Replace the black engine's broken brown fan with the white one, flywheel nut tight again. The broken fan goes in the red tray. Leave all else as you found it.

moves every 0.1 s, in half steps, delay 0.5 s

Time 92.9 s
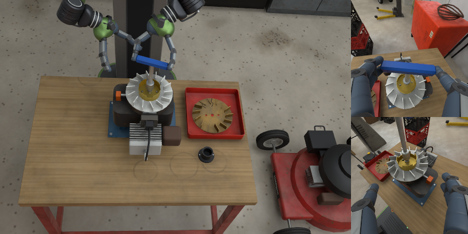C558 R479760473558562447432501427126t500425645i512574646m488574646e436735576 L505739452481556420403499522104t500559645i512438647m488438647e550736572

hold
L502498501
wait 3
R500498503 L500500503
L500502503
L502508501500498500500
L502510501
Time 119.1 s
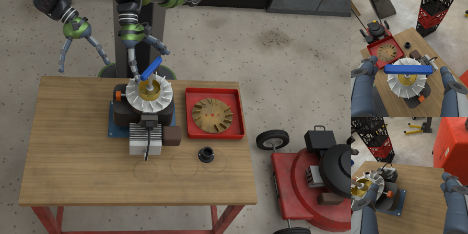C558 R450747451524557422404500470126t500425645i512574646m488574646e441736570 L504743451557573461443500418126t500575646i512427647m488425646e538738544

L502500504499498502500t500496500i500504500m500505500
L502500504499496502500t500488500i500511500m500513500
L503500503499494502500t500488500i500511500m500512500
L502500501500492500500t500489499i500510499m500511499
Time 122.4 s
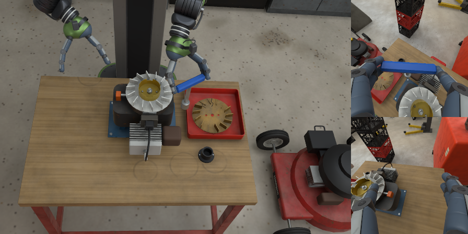C558 R450746451524557422405500470126t500425645i512574646m488574646e441736570 L540739429533574441413500451104t500560646i512439647m488439647e545738546

L550616474497530500500
L527626486498524499500
L511630496500520500500
L504622501500516500500
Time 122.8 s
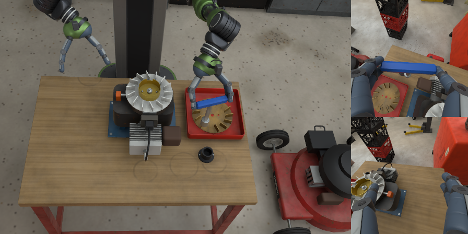C558 R450747451524557422405500470126t500425645i512574646m488574646e441736570 L558749418517573434403500475104t500560646i512439647m488439647e549738539

L502600504500512500500
L499572504500508500500
L499540504
L500518503
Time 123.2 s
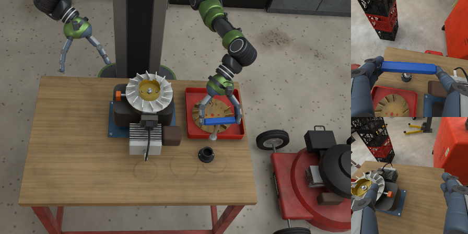C558 R450746451524557422404500470126t500425645i512574646m488574646e441736570 L564769414506573432401499490104t500560646i512439647m488439647e551737536

L500506503
hold
hold
hold
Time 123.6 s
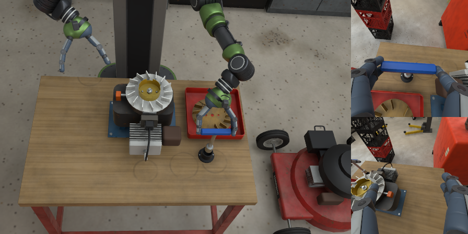C558 R450747451524557422404500470126t500425645i512574646m488574646e441736570 L564783414502573431400499496104t500560646i512439647m488439647e552737535

hold
L497500503500502497500
L496504502500504497500
L497508503
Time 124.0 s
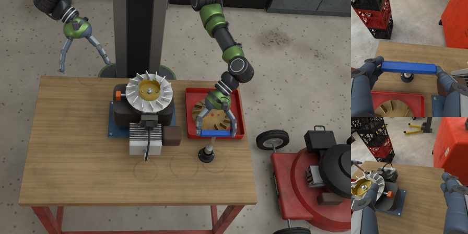C558 R450747451524557422404500470126t500425645i512574646m488574646e441736570 L565784414502573432400499496104t500560646i512439647m488439647e552737535

L497512503
L500512503
L499512502
L499510502
L499512502
L500512503
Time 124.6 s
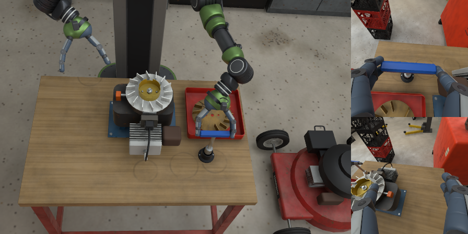C558 R450746451524557422404500470126t500425645i512574646m488574646e441736570 L564785414502573432400500498104t500560646i512439647m488439647e552737534

L500512503
L500510503
L499512502
L499512502
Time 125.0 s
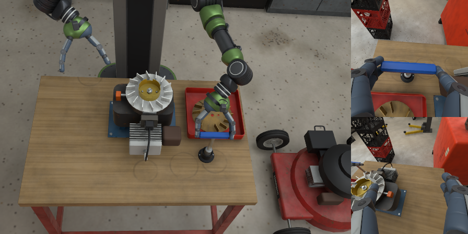C558 R450746451524557422404500470126t500425645i512574646m488574646e441736570 L564788414502573432400500498104t500560646i512439647m488439647e552737534

L499512502
L500510503
L500510503
L500506503
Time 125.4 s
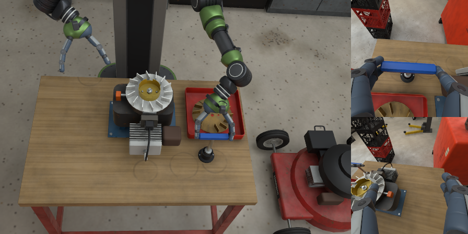C558 R450746451524557422404500470126t500425645i512574646m488574646e441736570 L564790414502573432400500498104t500560646i512439647m488439647e552737534

hold
hold
hold
L499500502t500484501i500514501m500514501
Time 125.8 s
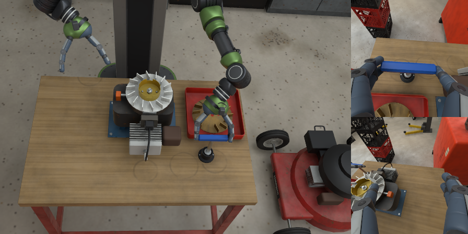C558 R450746451524557422404500470126t500425645i512574646m488574646e441736570 L564793414502573432400500498104t500560646i512439647m488439647e553736533

Lt500501500i500500501m500500501
Lt500501500i500499500m500499500
Lt500502500i500497500m500497500
L499498504t500503500i500497500m500497500
L500496503t500509500i500492500m500492500
L500492503t500512501i500491500m500491500
L500488503t500509500m500493500
L499478502
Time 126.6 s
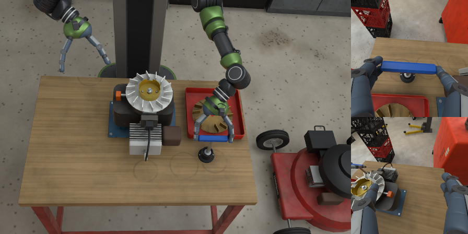C558 R450746451524557422404500470126t500425645i512574646m488574646e441736570 L564793414502573431400500498110t500563645i512436647m488436647e553736533

L499464504
L499446523
L497430547
L498418571
L496410586
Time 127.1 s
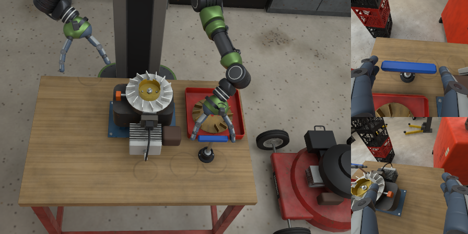C558 R450747451524557422404500470126t500425645i512574646m488574646e441736570 L564792414502573432400500498126t500574646i512426647m488426647e553737534

L495410593
L495412593
L496424580
L496440564
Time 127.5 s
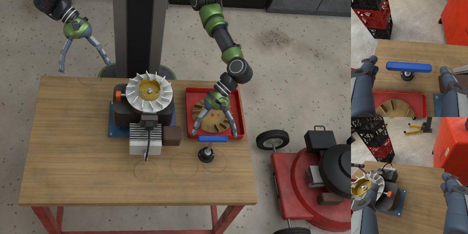C558 R450747451524557422404500470126t500425645i512574646m488574646e441736570 L564784418502573432400500498126t500575645i512426647m488426647e551738540

L498462540
L498480521
hold
hold
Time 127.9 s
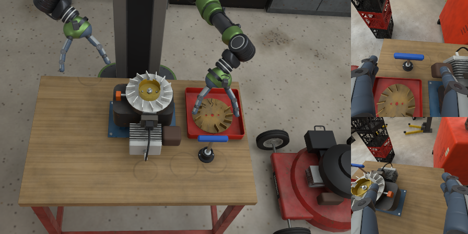C558 R450746451524557422404500470126t500425645i512574646m488574646e441736570 L563769433502573432400500498126t500575645i512426647m488426647e546739552

hold
hold
L500498503
hold
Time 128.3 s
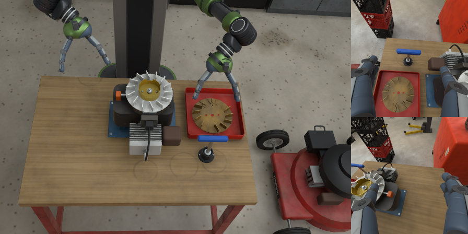C558 R450747451524557422404500470126t500425645i512574646m488574646e441736570 L563763439502573432400500498126t500575645i512426647m488426647e545739555

hold
hold
hold
hold
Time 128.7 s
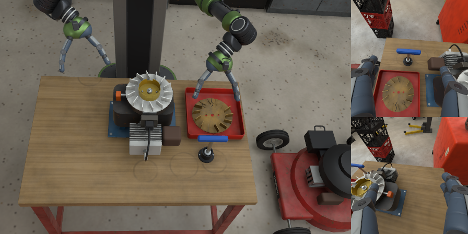C558 R450747451524557422404500470126t500425645i512574646m488574646e441736570 L563763439502573432400500498126t500575645i512426647m488426647e545739555

hold
hold
hold
hold
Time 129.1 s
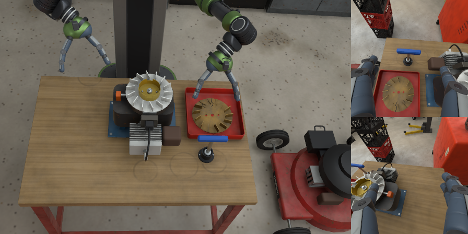C558 R450747451524557422404500470126t500425645i512574646m488574646e441736570 L563763439502573432400500498126t500575645i512426647m488426647e545739555

done
